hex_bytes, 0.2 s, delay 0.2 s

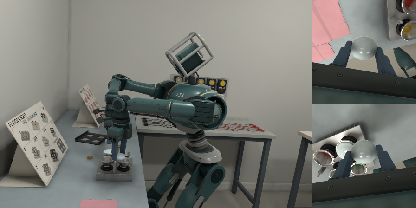R -189 443 1195, 1 100 0, 5 0 100, 52. L -111 407 936, 0 100 1, 38 -1 92, 51. Base. Camera 574, 2 20 98, 100 -9 0

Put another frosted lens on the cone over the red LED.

74E5F48488008039A09F17FE8027FB800800800A08800800800
